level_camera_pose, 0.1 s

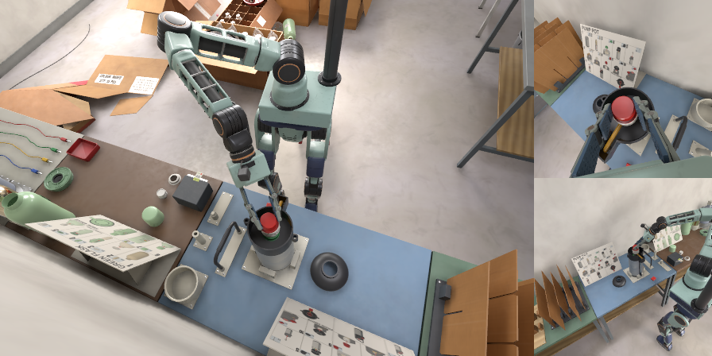R -66 725 295, 25 77 -59, -91 -1 -40, 46. Base. Camera 1071, -8 86 50, 100 9 0
R483681324525577441409499460046 B500500500

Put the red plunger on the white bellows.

R483681324525577441409499460073
